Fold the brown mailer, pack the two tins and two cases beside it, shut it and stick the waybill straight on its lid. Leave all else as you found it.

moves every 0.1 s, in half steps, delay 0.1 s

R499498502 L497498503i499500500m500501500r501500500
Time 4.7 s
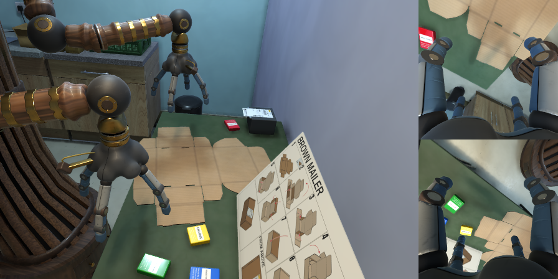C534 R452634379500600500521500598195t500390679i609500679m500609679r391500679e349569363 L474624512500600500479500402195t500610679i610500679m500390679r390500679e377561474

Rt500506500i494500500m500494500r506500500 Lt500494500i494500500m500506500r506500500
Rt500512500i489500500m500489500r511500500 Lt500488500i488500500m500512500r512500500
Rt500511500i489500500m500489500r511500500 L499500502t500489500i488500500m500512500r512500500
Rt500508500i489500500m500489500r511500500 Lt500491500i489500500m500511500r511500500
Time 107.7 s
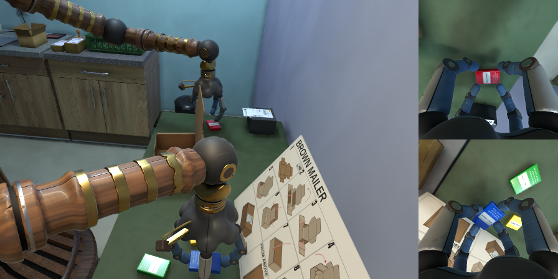C534 R504643348500600500504500600041t500470678i542500678m500530678r456500678e415559294 L504649525504600501415503553071t500545679i544500679m500455679r455500679e401577557

R456460565500516500500 L534436510499520507500r494500500
R446484580500518503500 L519460505499512504500
R441496586500520503500
R441502589500520500500e515520523
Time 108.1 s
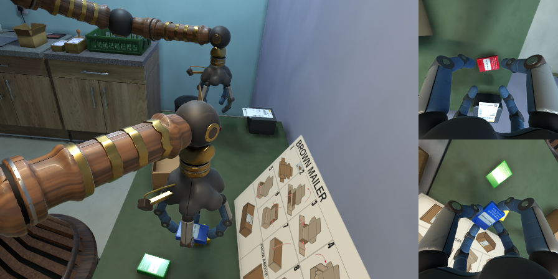C534 R495636362500600500516500599041t500470679i542500678m500530678r456500678e415557293 L510638526500600500422500562085t500552679i553500679m500448679r447500679e409567554

R443502588500520500500e518518525
R447502589502520501500e524522533
R453502591502518501500e528528542
R463500594502518501500e536524551
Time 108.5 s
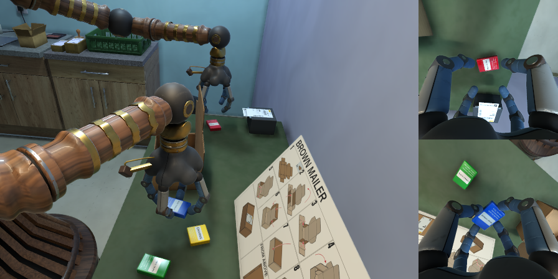C534 R482636384501600500533500595041t500470679i542500678m500530678r456500678e419563300 L510638526500600500422500562085t500552679i553500679m500448679r447500679e408567554

R472500599502518501500e544518560
R484500601500518500500
R491500602500516500500
R495500603502516501500
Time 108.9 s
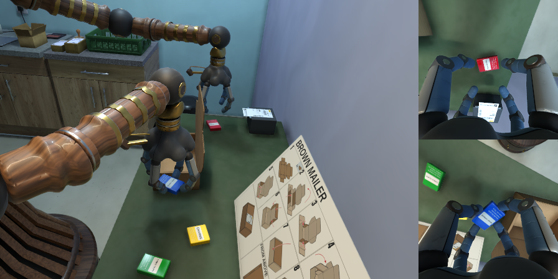C534 R478637403500600499544500590041t500470679i542500678m500530678r456500678e426565310 L510638526500600500422500562085t500552679i553500679m500448679r447500679e409567554

R495500603502516501500e546510582
R495500600501516498500e542506584
R495498600501516498500e538508586
R494500601501516498500e534510591
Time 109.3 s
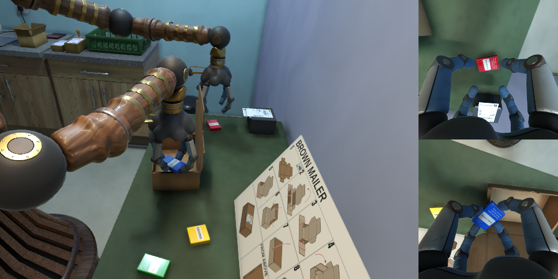C534 R477637426500600499555501583041t500470679i542500678m500530678r456500678e436568327 L510638526500600500422500562085t500552679i553500679m500448679r447500679e408567554

R496500593501516498500e528508586
R497498557501510498500
hold
hold
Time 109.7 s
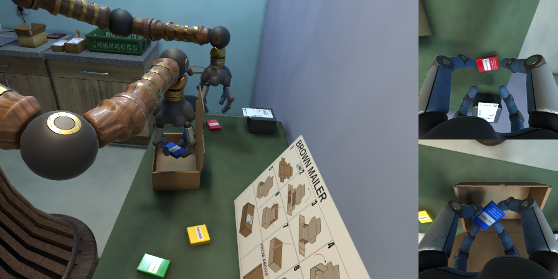C534 R476637442500600499563501578041t500470678i542500678m500530678r456500678e441569344 L510638527500600500422500562085t500552679i553500679m500448679r447500679e408567554

hold
hold
hold
R500500500
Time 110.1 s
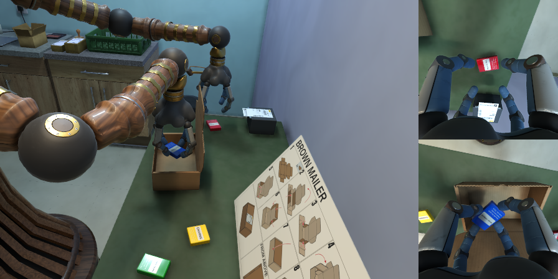C534 R476637442500600500563500578041t500470679i542500678m500530678r456500678e441569343 L510638526500600500422500562085t500552679i553500679m500448679r447500679e408567554

R501500498 L498498499
Ri486498495r514499495
L498498499
R497498497 L498498499
hold
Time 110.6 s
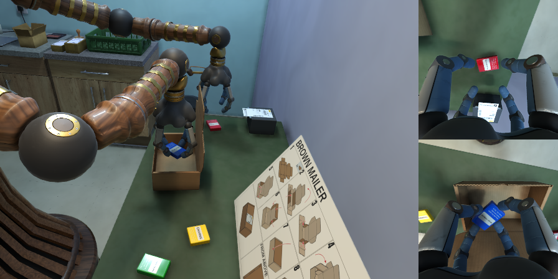C534 R477637442500600500562500578041t500470679i542500678m500530678r456500678e441569343 L510638527500600500422500562085t500552679i553500679m500448679r447500679e409567554

R498518499 L498504499500510500500t500499500i499500500m500501500r501500500
R503552500500502500500 L498516499500526500500
R503574500 L498524499500536500500
R501574498e490528512 L500526500500538500500e508498491
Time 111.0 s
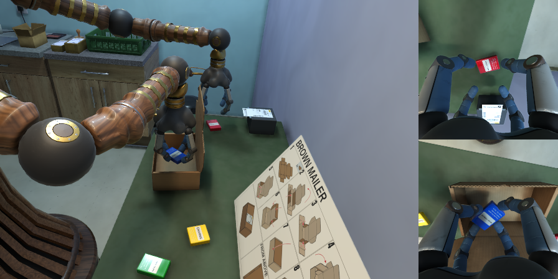C534 R477647442500600500563500578041t500470679i542500678m500530678r456500678e439574345 L510642527500600500433500575084t500551679i552500679m500448679r448500679e409567554

R498562499e492522509 L498526499500538500500e509498489
R497546497e492518509 L498524499500538500500e507502488
R497532497 L498526499500536500500e507504485
R498524499 L500530497500536497500e510506485
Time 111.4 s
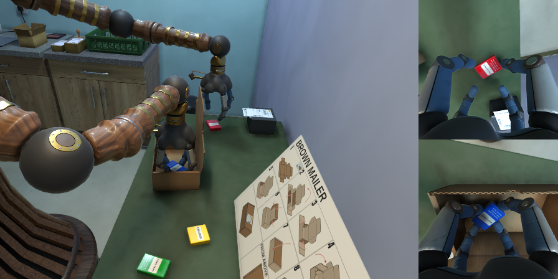C534 R477658442500600500563500578041t500470679i542500678m500530678r456500678e438578346 L510647527499600500455500589083t500551679i552500679m500449679r448500679e409567553

R498516499 L500534497501530498500
R498506499 L498538499500516500500
L497542497500506500500
Rr514498496 L498544499
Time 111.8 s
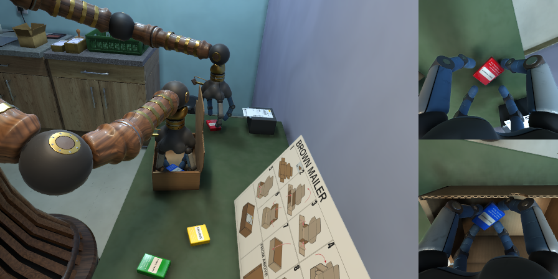C534 R477661442500600500563500578041t500470679i542500678m500530678r456500678e437579346 L511656527499600500471500596083t500551679i552500679m500449679r448500679e410569551

L498532499
hold
L496500499
hold
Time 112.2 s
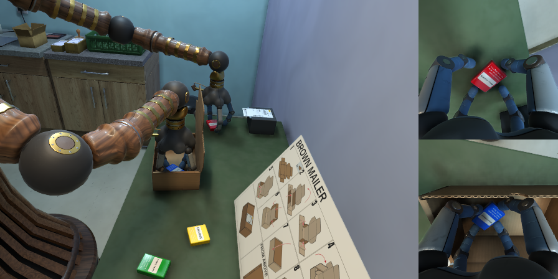C534 R477661442500600500563500578041t500470679i542500678m500530678r456499678e437579346 L511661526500600500472500596083t500551679i552500679m500449679r448500679e410572549

Rt500505498i493499498m500493497r507499498 Lt500495500i495500500m500504500r505500500
Rt500499500i499500500m500499500r501500500
Ri501500500m500501500r499500500 Lt500495500i495500500m500504500r505500500
Rt500499500i501500500m500502500r498500500 Lt500495500i495500500m500504500r505500500
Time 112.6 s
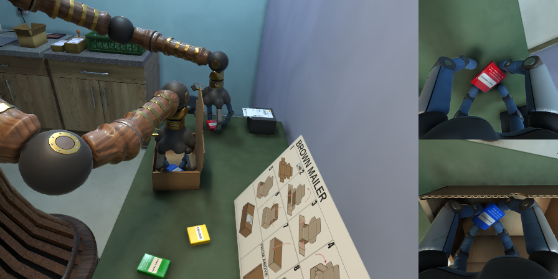C534 R477661442500600500563500578043t500468679i543500679m500531679r455499679e437579346 L511661527500600500472500596076t500547679i548500679m500452678r452500679e409573549

Rt500498500i502500500m500502500r498500500 Lt500496500i495500500m500504500r505500500
Rt500497500i503500500m500503500r498500500 L498498499t500501500i495500500m501500500r505500500
Rt500486500i509500500m500512500r492500500 Lt500501500i495500500r505500500
Rt500482500i513500500m500514500r491500500 Li495500500r505500500
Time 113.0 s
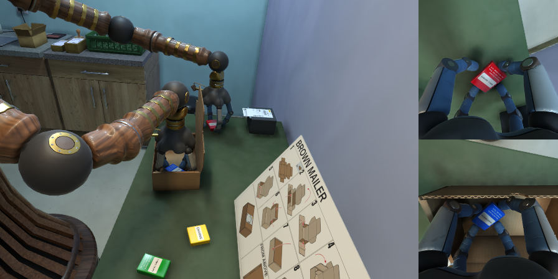C534 R477661442500600500563500578048t500466679i545500679m500534679r453499679e437579346 L511661527500600500472500596073t500545679i543500679m500453679r457500679e409573549

Rt500483499i513500500 Li495500500r505500500
Rt500494500i509500500r495501500 Li495500500r505500500
Rt500502500i501500500r502501500 Li495500500r505500500
Ri493500500r504500500 Li495500500r505500500
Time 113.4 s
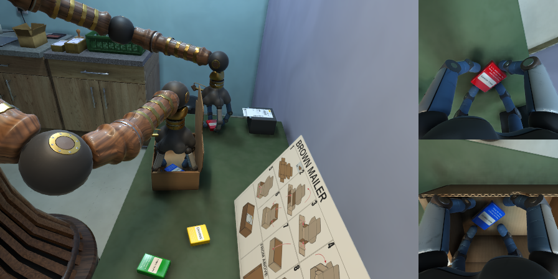C534 R477661442500600500563500578078t500449678i558500679m500546679r445500679e437579346 L511661527500600500472500596074t500546679i537500679m500453679r463500679e410573549

Rt500503500i489500500 Li495500500r505500500
Rt500502500i496500500r504500500 Li495500500r505500500
Ri496500500r504500500 Lt500497499i497500498m499503499r503500498
Ri499500500m500499500r501500500 Lt500493498i492500496m499509498r508500496
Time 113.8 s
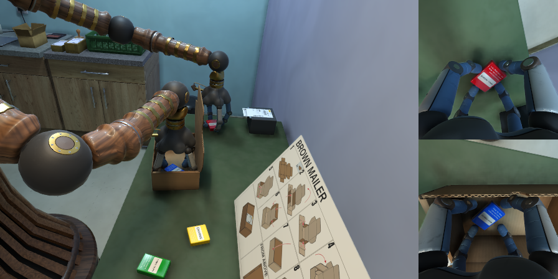C534 R477661442500600500563500578074t500453679i550500679m500547679r449500678e437579346 L511661527500600500472500596074t500546679i533500680m500453679r466500680e410572549

Rt500504499i493500499m500494499r505500499 Lt500490497i486500494m500514496r514500494
Rt500508498i488500497m500488497r510500497 Lt500490497i486500494m500514496r515500494
R497476497t500508498i488500497m500488497r511500497 L498472499
R496434499t500496501i503500501m500506501r498500501 L498426499
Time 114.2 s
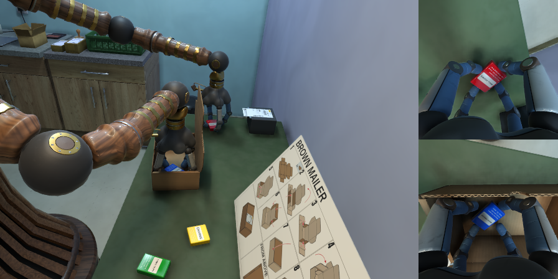C534 R477659442500600500563500578057t500460677i543500677m500537676r455500677e437579346 L511660526500600500472500596069t500544678i532500678m500455678r467500678e409572549

R497404497i505500502r497500502 L496396499500496500500e506454524
R496396499i505500502r497500502e523454498 L493390499500492500500
R497414479t500500501i499500500m500499500r500500501e514460483 L491414498500482500500
R498448443t500505499i493500498m500492498r506500498e496476455 L487450497499470502500
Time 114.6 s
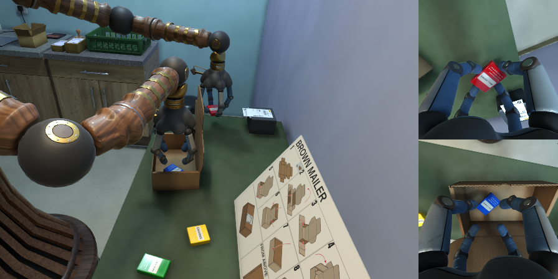C534 R477640441501600500563499578073t500453679i548500679m500546678r452500679e440572344 L510640527501600500467500594069t500544678i532500678m500455678r467500678e409565555

R499478413t500504501i495500500m500497501r505500500e478492432 L481480495499464502500
R500494401t500503499i495500499m500498500r506500499e469500425 L475492495499462502500
R498500397t500500501i500500501m500502502r500500501e463502425 L457498493500462500500
R498502397m500501500r500500501e461500425 L430500491500464500500
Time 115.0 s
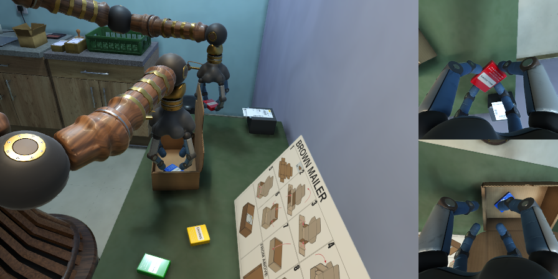C534 R477636423500600500563500578064t500458678i542500678m500542678r458500678e436569329 L506636526500600500442500582069t500544678i532500678m500455678r467500678e406565559

R499500398r499500500e460496430 L407500490499470502500
R501500399e459494434 L394500487499480502500
R508502400e461492441 L390500481500486503500
R521502403e466490451 L392500473500490503500
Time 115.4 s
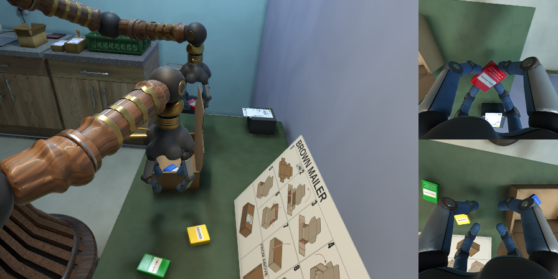C534 R478636400500600500563499578066t500457679i543500679m500542678r458500679e426569311 L485636523501600500427501568069t500544678i532500678m500455678r467500678e393573568

R541504414e479490469 L409500453499492502500
R562504429e499486492 L435502425499494502500e495516493
R580506445e516482508 L464504402499496504500e534492479
R591504456e529482524 L493502393e560490459
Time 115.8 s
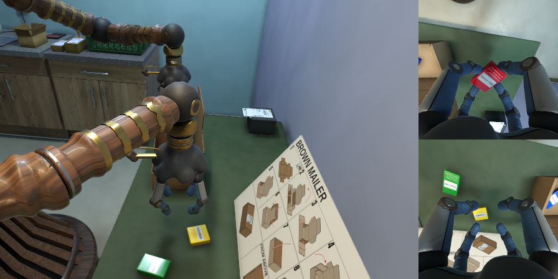C534 R489637383500600500563500578066t500457679i543500679m500543678r457500678e420566303 L468636510502600500423501563069t500544678i532500678m500455678r467500678e383580571

R570504470e526486525 L510502388e567498444
R532500487 L513502388m501514495r513500494
L511498390
L509498390
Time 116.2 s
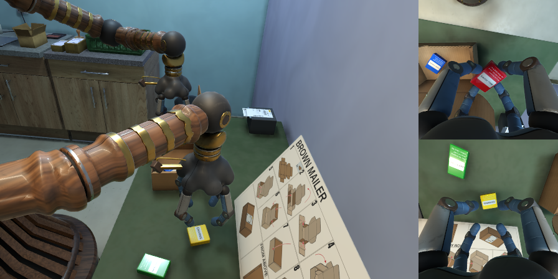C534 R501639377499600500563500578066t500457679i543500679m500543678r457500678e424563306 L471637486500600500423499563069t500544678i532500678m500455678r467500678e396579561

L510500391e559498427
L513502391e557492425
L511500418
L502498463
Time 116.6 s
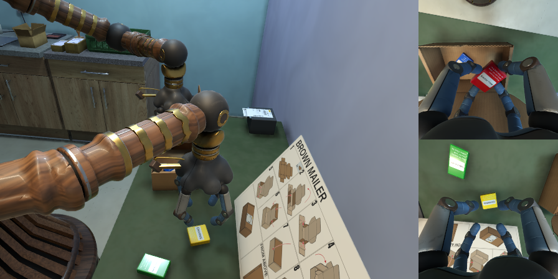C534 R501638377500600500563500578066t500457679i543500679m500543678r457500678e424563306 L474637460499600501423499563069t500544679i532500678m501455678r467500678e410579542

L498498496
hold
hold
hold
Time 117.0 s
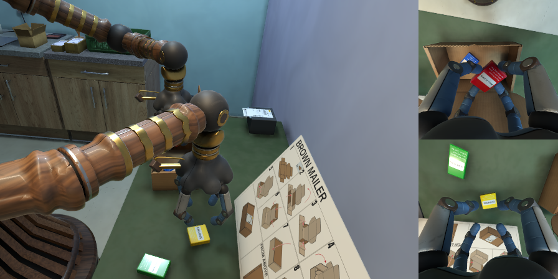C534 R501638377500600500563500578066t500457679i543500679m500543678r457500678e424563306 L474637460500600500423500563069t500544679i532500678m501455678r467500678e411579542

R497512500500516500500t500501500i499500500 L502534501
R496522502500534500500 L503568503500498500500
R495526503500538500500 L500578503
R495526503498538499500 L497570503e488524490
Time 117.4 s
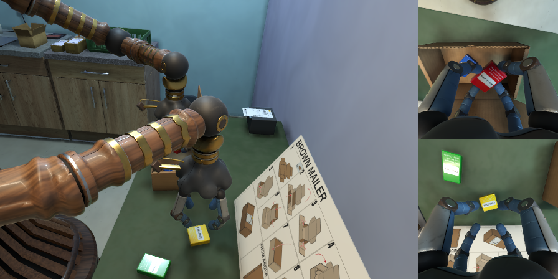C534 R501642377500600500575500566065t500458679i542500679m500543678r457500678e424566307 L475647460499600500422500563069t500544679i532500678m501455678r467500678e409582540

R493526505500538500500 L497554503e492516494
R495526503500538500500 L496538502e495514493
R496528502500538500500 L496528502e495512493
R496532502498534499500 L499520502
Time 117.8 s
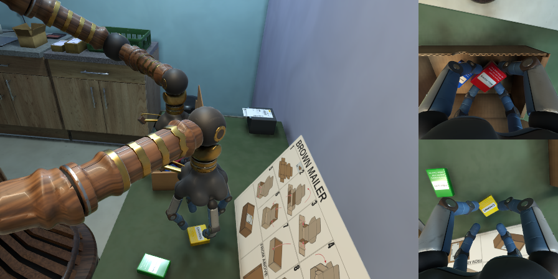C534 R500648378499600500591500542065t500458679i542500679m500543678r457500678e422572308 L475659460500600500422500563069t500544679i532500678m501455678r467500678e407587539

R496536502498522499500 L499512502
R496542502500510500500
R496542502500504500500e500516513
R497540503e501512511
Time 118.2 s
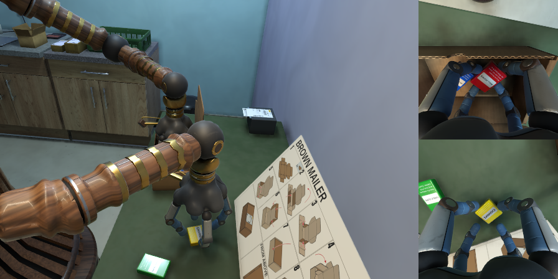C534 R500657378499600500596501528065t500458679i542500679m500543678r457500678e420578311 L475661460500600500422500563069t500544678i532500678m501455678r467500678e406588538

R499522502
Lt500490496m500514495r512500495
Rm500499500r501500500
R499498502t500504500i497500500m500498501r502500501 Lt500492497i490500496m500510497r509500497
Rt500506500i495500500m500496501r504500501 Lt500498499i497500499m500504499r503500499
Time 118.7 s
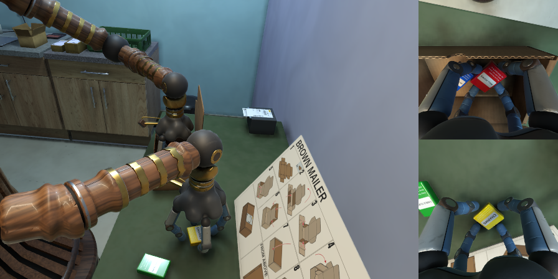C534 R500661378500600500596501527065t500458679i542500679m500542678r457500678e420579311 L475661460500600500422500563069t500543678i532500678m501455678r467500678e406588538

Rt500506500i495500500m500495500r505500500 Lt500501500i501500500m500499500r499500500
Rt500506500i495500500m500494500r506500500 Lt500501500i501500500m500499500r499500500
Rt500506500i495500500m500494500r506500500 Lt500502500i502500500m500498500r498500500
Rt500506500i495500500m500495500r506500500 Lt500502500i502500500m500498500r498500500
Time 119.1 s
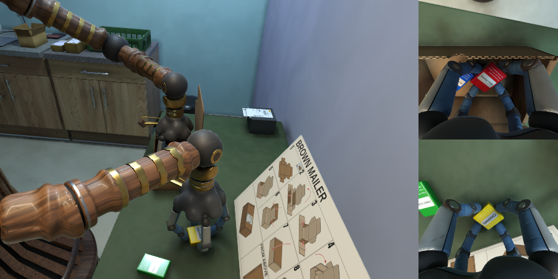C534 R500661378500600500596500528053t500465679i537500679m500538679r462500679e420579312 L475661460500600500422500563073t500545678i534500678m501453678r465500678e406588538

Rt500503499i498500499m500497499r502500499 Lt500506500i508500500m500494500r492500500
Rt500506496i493500496m500491496r508500496 Li517500500m500491500r483500500
Rt500510495i487500494m500486494r513500494 Lt500505500i519500500m500491500r482500500
Rt500512494i485500493m500483492r516500493 Lt500504500i517500500m499492501r484500500
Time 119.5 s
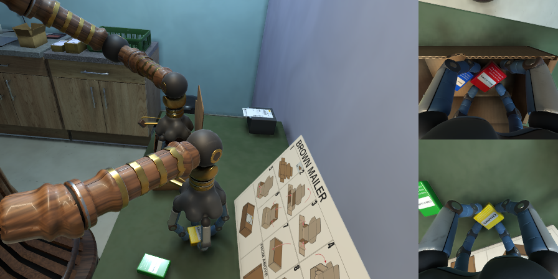C534 R500661378500600500596500528049t500467679i535500679m500536679r465500679e420579312 L475661460500600500422500563084t500551678i544500678m501447678r455500678e406588538

R497490500t500511495i485500494m500484493 L499492502t500499500i508500500m499498501r493500500
R497452500r515500494 L496452502i499500501m500503501r501500501
R497410503 L496408502i497500501r503500501e519464511
R492392504500498500500 L496388505i496500501m500505500r503500501e523454514
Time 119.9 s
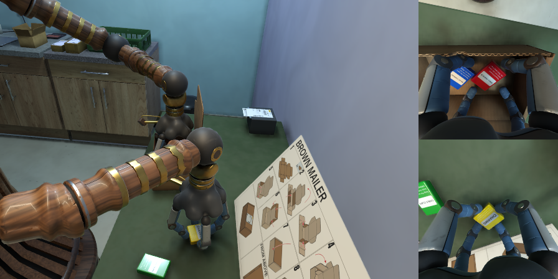C534 R500658378500600500596500528048t500468679i534500678m500536679r465500679e420578311 L475657460500600500422500563088t500551678i555500678m500444679r446500678e406587539

R481400507500494500500 L494394510498504499500t500497500i494500500m500507500r506500500e518458515
R455432520500482500500 L492426532494516498500t500491501i489500500m500511500r511500500e495472537
R428466533499470502500 L487460557490530497500t500489501i487500500m500512500r512500500e470488558
R415490552499466502500 L485478571488536495500t500489500i487500500m500512500r512500500e455496567
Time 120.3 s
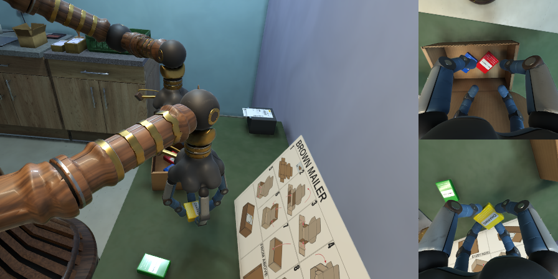C534 R495638379501600500594499534048t500468679i534500678m500536679r465500679e421570306 L474636463502600498426502567075t500547679i547500679m500452679r453500679e408579545

R420500568500466503500 L485482571487536494500t500487500i487500500m500512500r512500500e451498566
R441504583500470503500 L486484569487534494500t500489500i489500500m500512500r512500500e450498560
R463502597502476501500 L486486569488534495500t500495500i494500500m500506500r506500500e451496556
R480502605502482501500 L488486568488536495500t500497500i496500500m500506500r505500500
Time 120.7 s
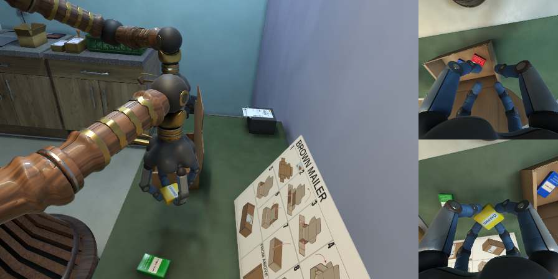C534 R479637393500600500583500556048t500468679i534500678m500536679r465500679e421571307 L471632477505599488447513584045t500531679i532500680m500467679r467500679e396578561

R488500608500486500500e555498577 L490484565487536494500t500496499i494500498m500505498r505500498
R494498607500488500500e554494582 L494480560486534491500t500498500i498500500m500502500r502500500
R494498607500488500500e549496585 L499478554486532488500
R492500606502486501500e543498588 L506474546487532487500t500501500i501500500
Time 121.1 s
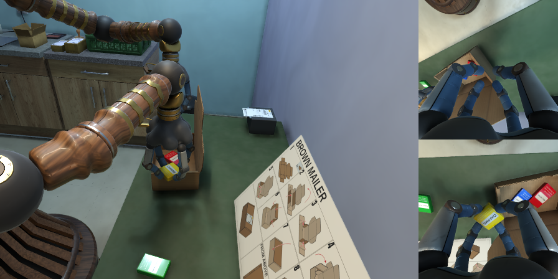C534 R476637417500600499576500565048t500468679i534500678m500536679r465500679e432571323 L469628491505597477472524593034t500527679i526500679m500473678r473500678e385578571

R494500604503486500500e539498587 L511472540486532486500
R494500604501488498500e535496589 L516472534484530484500
R492500603501488498500e531494594 L520472529486530483500
R492498603501488498500e527492596 L522470526484530482500
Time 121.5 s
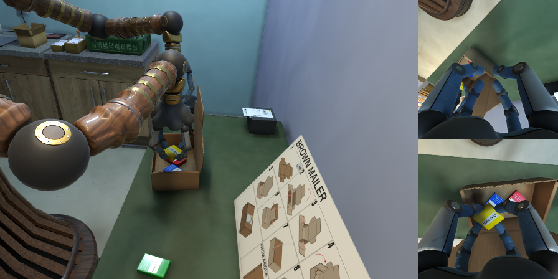C534 R475637440499600499569501573048t500468679i534500678m500536679r466500679e441570342 L472623500508593465498535593036t500528679i527500679m500472679r472500679e377577577

R493498596501488498500e521492590 L522468524484528482500
R495498559501492498500 L525468523484528482500
L526470519485528480500
L528472507484526479500
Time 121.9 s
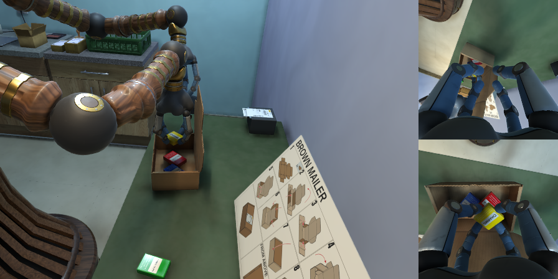C534 R474637460500600499563501578048t500468679i534500678m500536679r466500679e445568360 L477616506511587452524545586036t500528679i527500679m500472679r472500679e375577578

R499498494 L529476493482526477500
L533488476484524476500
L534496463486520476500
L520500470492512485500
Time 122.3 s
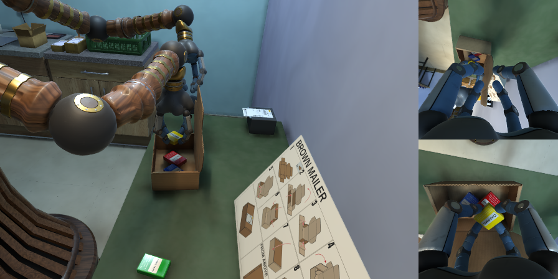C534 R474637460500600499563500578048t500468679i534500678m500536679r466500679e445569360 L485611505514578439549548573036t500528679i527500679m500472679r472500679e376580575

hold
L497498497500498497500
hold
hold
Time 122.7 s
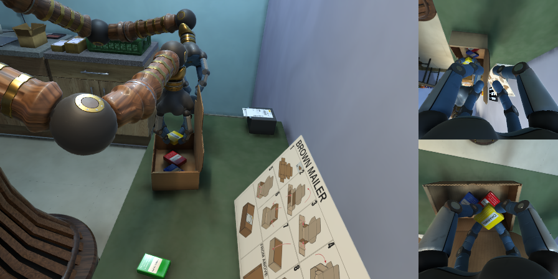C534 R474637460500600500563500578048t500468679i534500678m500536679r466500679e445569360 L488611501517574435556547568036t500528679i527500679m500472679r472500679e377583573

hold
hold
R498498496 L498498496
L499496494
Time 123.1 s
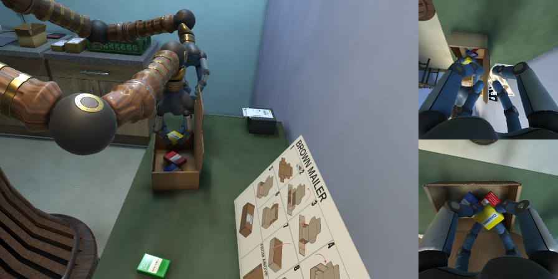C534 R474637460500600500563500578048t500468679i534500678m500536679r466500679e445569360 L488611501517574435555547569036t500528679i527500679m500472679r472500679e377583573

hold
hold
hold
R501538498
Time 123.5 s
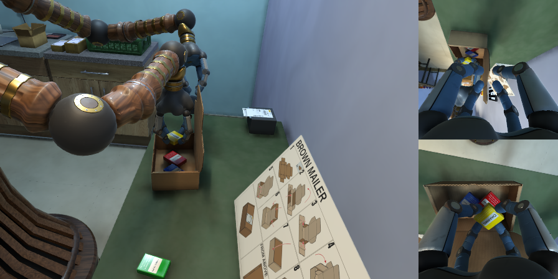C534 R474637460500600500563500578048t500468679i534500678m500536679r466500679e445569359 L488611501517574435555547569036t500528679i527500679m500472679r472500679e377583573

R503576500 L497498497
R500580497e487534510
R498560496e491522508
R497542497e492518506
